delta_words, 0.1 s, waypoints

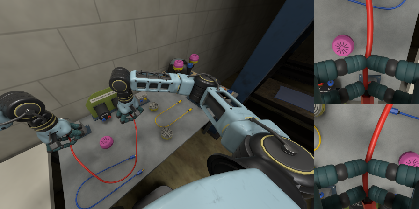R -124 423 307, 0 100 0, -77 0 -64, 0, tips 19 -7 108, 19 7 108, -19 9 109, -19 -8 109. L -351 423 184, 0 100 0, -77 0 -64, 0, tips 19 6 108, 19 -7 108, -19 -9 109, -19 9 109. Base. Camera 669, 0 73 69, 100 0 0

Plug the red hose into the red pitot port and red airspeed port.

R right 0t500510492i500485487m500484486r500516486 L near 1t500490492i500514489m500516486r500484486 B504500505
